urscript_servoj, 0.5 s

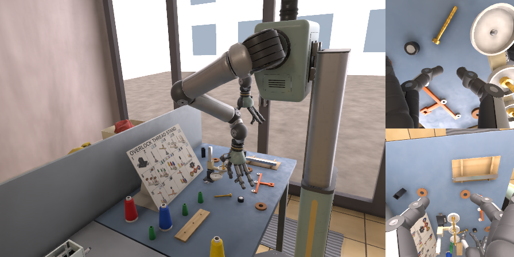R joints 91 68 -117 136 -72 -17 -26, 324 -303 247, 0 0 -100, -100 0 0, 69, tips 0 -44 145, 23 103 129, 0 43 147, -23 100 132. L joints 68 3 -130 110 -65 -38 -10, 243 50 74, 8 7 -99, 87 -49 3, 22, tips 0 21 145, 23 -99 132, 0 -19 146, -23 -103 129. Torso joints 926. Base. Camera -169 1039 701, 51 -80 -33, -85 -52 -5
servoj([1.5949, 1.1946, -2.0336, 2.3678, -1.2492, -0.3034, -0.4501]) # right
rq_move(115) # right
set_thumb([0.000, -0.044, 0.145]) # right
set_index([0.023, 0.103, 0.129]) # right
set_middle([0.000, 0.043, 0.147]) # right
set_ring([-0.023, 0.100, 0.132]) # right
servoj([1.1819, 0.0437, -2.2687, 1.9283, -1.1264, -0.6559, -0.1679]) # left
rq_move(210) # left
set_thumb([0.000, 0.021, 0.145]) # left
set_index([0.023, -0.099, 0.132]) # left
set_middle([0.000, -0.019, 0.146]) # left
set_ring([-0.023, -0.103, 0.129]) # left
set_torso([0.926])
set_base([0.000, 0.000, 0.0000])

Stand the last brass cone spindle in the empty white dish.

servoj([1.5944, 1.1955, -2.0340, 2.3672, -1.2483, -0.3040, -0.4518]) # right
set_index([0.023, 0.102, 0.130]) # right
set_ring([-0.023, 0.103, 0.129]) # right
servoj([1.0968, 0.2427, -2.2357, 1.9403, -1.0797, -0.7918, -0.7533]) # left
rq_move(211) # left
set_thumb([0.000, 0.021, 0.144]) # left
set_index([0.023, -0.104, 0.128]) # left
set_ring([-0.023, -0.102, 0.129]) # left
set_base([0.000, 0.000, 0.0001])
